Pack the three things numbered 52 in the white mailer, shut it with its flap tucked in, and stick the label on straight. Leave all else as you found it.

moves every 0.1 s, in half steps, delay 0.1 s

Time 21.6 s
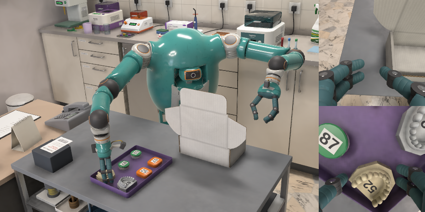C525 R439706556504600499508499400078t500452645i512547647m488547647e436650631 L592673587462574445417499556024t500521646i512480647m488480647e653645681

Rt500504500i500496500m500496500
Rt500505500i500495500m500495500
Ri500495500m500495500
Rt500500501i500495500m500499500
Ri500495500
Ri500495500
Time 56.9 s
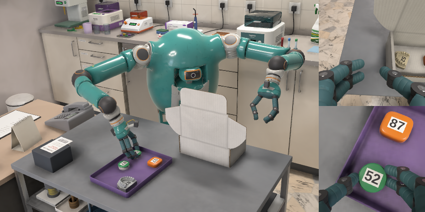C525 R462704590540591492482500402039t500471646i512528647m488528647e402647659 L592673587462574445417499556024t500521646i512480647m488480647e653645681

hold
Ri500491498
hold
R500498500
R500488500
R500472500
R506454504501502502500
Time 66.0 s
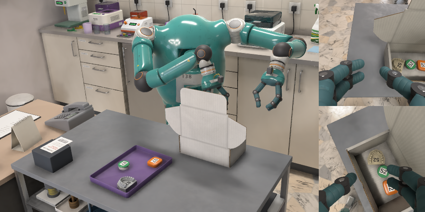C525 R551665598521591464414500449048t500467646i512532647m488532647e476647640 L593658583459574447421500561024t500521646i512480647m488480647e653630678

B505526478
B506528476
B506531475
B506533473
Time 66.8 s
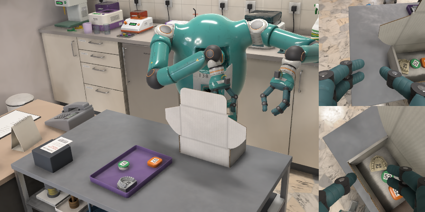C525 R557665593515591461407500463048t500467646i512532647m488532647e489647647 L596658572451574454431500573024t500521646i512480647m488480647e670630657

B508538468
B508539468
B508539467
B508539467
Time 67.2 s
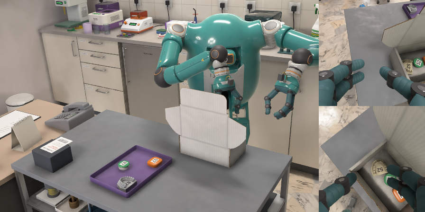C525 R560665590511591460404500473048t500467646i512532647m488532647e497647650 L597658565447574459439500579024t500521646i512480647m488480647e678630643

B508539468
R500500500 B508539468
B507538468
B507537469
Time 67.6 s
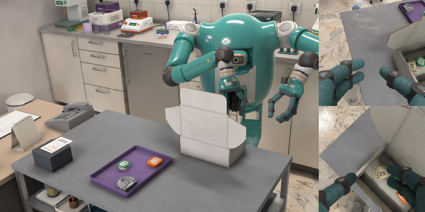C525 R563665586507591459402500482048t500467646i512532647m488532647e507647652 L597658557443574465447500585024t500521646i512480647m488480647e686630627

B507535470
B507534471
B507533473
B506531474
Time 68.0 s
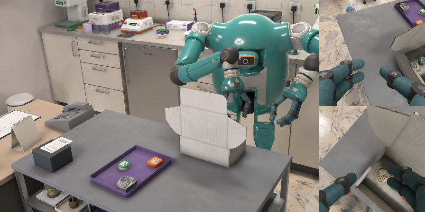C525 R565665583503591459400500491048t500467646i512532647m488532647e515647653 L597658551440574470455500589024t500521646i512480647m488480647e692630612

B505529476
B505527477
B505524480
B504522482
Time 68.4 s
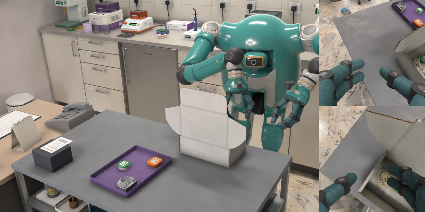C525 R567665579500591459400500499048t500467646i512532647m488532647e524647654 L596658545438574475462500593024t500521646i512480647m488480647e696630596

B504519484
B503517486
B502514488
B502511490
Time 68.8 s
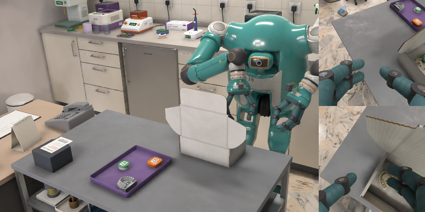C525 R568665577498591459400500503048t500467646i512532647m488532647e527647653 L595658542437574477466500594024t500521646i512480647m488480647e697630590

B502508493
B501505496
hold
hold
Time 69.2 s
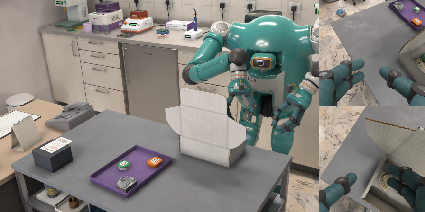C525 R568665577498591459400500505048t500467646i512532647m488532647e529647653 L595658541437574479468500595024t500521646i512480647m488480647e697630586

hold
hold
hold
R488496508498496501500t500505500i500495500m500495500 L496500501498504501500
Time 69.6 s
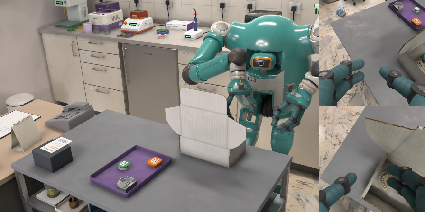C525 R568665577498591459400500505048t500467646i512532647m488532647e529647654 L595658541437574478467500595024t500521646i512480647m488480647e697630586

R473492519496490499500t500512500i500488500m500488500 L491498505498510501500
R450488535492484501500t500504499i500497499m500496499 L482496510496516501500
R433482547488476502500t500503500i500497500m500497500 L477496512494520502500
R424480552485472501500t500502499i500499499m500498499 L473496513494524502500
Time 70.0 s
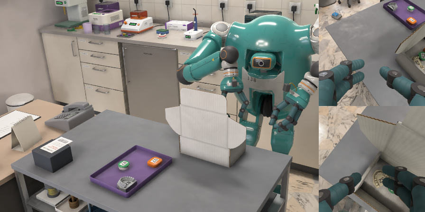C525 R561663582501589454400499496034t500474646i512525646m488525647e523648659 L592657542434573482476502597024t500521646i512480647m488480647e696630586

R419480556485472501500t500507499i500494499m500494499 L473494513494526502500
R417478556485472501500t500503500i500497500m500497500 L471494514493526504500
R417478556486472502500t500503500i500496500m500497500 L471496514493528504500
R419478556486472502500t500503500i500498500m500498500 L471496514492528502500
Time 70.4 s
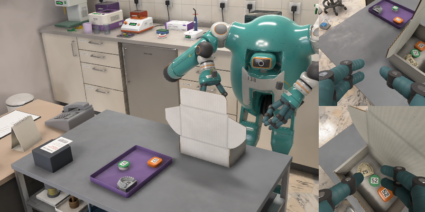C525 R541657596512582445404496472026t500478645i512522646m488522646e505651683 L585656546430571494498507600024t500521646i512480647m488480647e690632585

R419478554487470500500t500501500i500498500 L471494514492526502500
R414478547487470500500t500503500m500498500 L471494514494526502500
R411478537486472502500t500499500m500499500 L471496514494528502500
R408480522486472502500 L470496512492528502500
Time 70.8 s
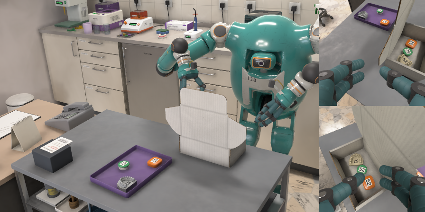C525 R525652605523577441411492455022t500480645i512520646m488520646e498651698 L580655549428570504516511598024t500521646i512480647m488480647e685632584

R406486508485472501500m500501500 L470496512493526504500
R407496493486472502500 L473496513495524504500
R413502484486474502500 L477496512494522502500
R436504485490480501500 L482496508496518501500
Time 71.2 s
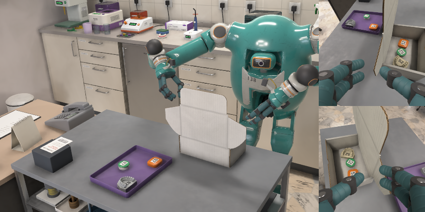C525 R505650606535571439423485438024t500479645i512520646m488520646e496649705 L573654552428568515534516592024t500521646i512480647m488480647e676632584

R458506488494488502500 L487498506498512501500
R481502494497494503500 L494498502
R495500497
hold
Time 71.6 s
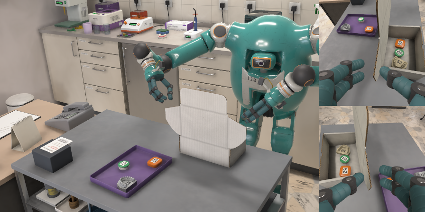C525 R498650604540568439428482433024t500479645i512520646m488520646e496648702 L571653553429568519541518589024t500521646i512480647m488480647e672632584

hold
R500506500 L496504501
R501510497 L492510502498500501500
R503514495 L489516504
R504520492500498500500 L487518506
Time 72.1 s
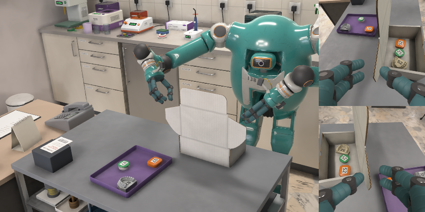C525 R498651604540568439428482433024t500479645i512520646m488520646e496648702 L570654554429568518541518589024t500521646i512480647m488480647e672632584

R508526491 L485524507500502500500
R511528490 L484528509
R515528489 L485530511
R515526489 L487528511
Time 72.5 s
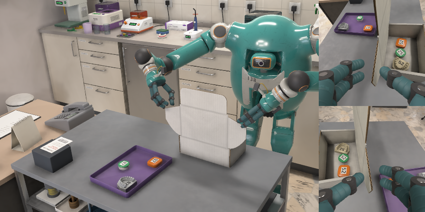C525 R499657602540568439429482432024t500479645i512520646m488520646e498651701 L567659555429568519542519589024t500521646i512480647m488480647e669635585

R512524492 L488524508
R509518495 L489516506
L495508504
R502502499
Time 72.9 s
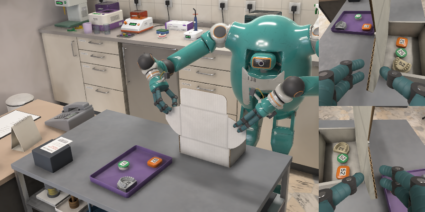C525 R502662600540569439429482432024t500479645i512520646m488520646e499654701 L565664557429568519542519589024t500521646i512480647m488480647e668637585

hold
Rt500503500i500497500m500497500 Lt500495500i500505500m500505500
Rt500504500i500496500m500496500 Lm500506500
Rm500496500 Lt500495500i500505500m500506500
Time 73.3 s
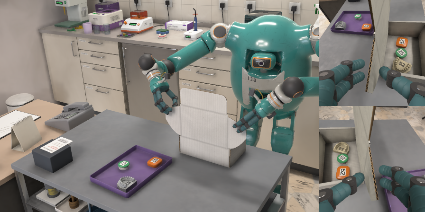C525 R502662600540569439429482432022t500480645i512519646m488519646e499654701 L564665557429568519542519589020t500519646i512482647m488482647e668638585

Rt500504500i500496500m500496500 Lt500495500i500505500m500506500
Rt500504500i500496500m500496500 Lt500495500i500505500m500506500
Rt500504500m500496500 Lt500495500i500505500m500506500
Rt500504500i500496500m500496500 Lt500495500i500506500m500506500
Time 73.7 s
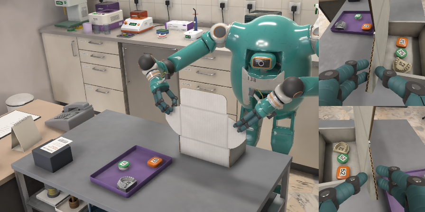C525 R502662600540569439429482432012t500485645i512514646m488514646e499654701 L564665557429568519542519589007t500513646i512488647m488489647e668638585

Rt500504500i500496500m500496500 Lt500495500i500506500m500506500
Rt500504500i500496500m500496500 Lt500495500i500506500m500502500
Rt500504500i500496500m500496500 Lt500497498i500502499m500504498
Rt500504500i500496500m500496500 Lt500491495i500506496m500508495
